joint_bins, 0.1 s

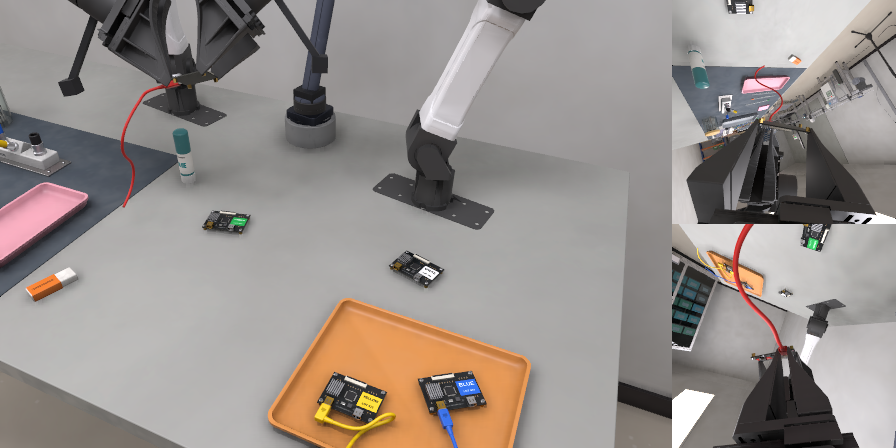R joints 31 2 94 55 31 -90, 321 -4 228, -22 86 -46, -75 -45 -49, 10. L joints 58 -21 108 41 110 -23, 292 63 248, 67 -45 -58, 74 45 50, 64. Camera 781 602 531, -65 -45 -61, -57 82 0

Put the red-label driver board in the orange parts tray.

129 124 134 119 128 131 0 128 128 128 128 128 128 183
